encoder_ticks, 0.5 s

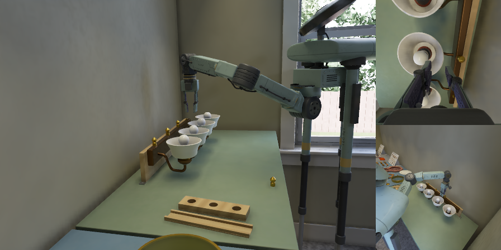R joints -15 115 83 79 66 101 48, 707 -266 223, 0 0 -100, 89 -45 0, 32. Torso joints 610. Base. Camera 1082 1165 454, -23 -95 -21, -97 25 -5
1882,3361,2993,2948,2799,3196,2596,32,610,0,0,2048

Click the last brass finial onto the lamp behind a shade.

1690,3361,2916,3110,2769,3197,2606,32,610,0,0,2048
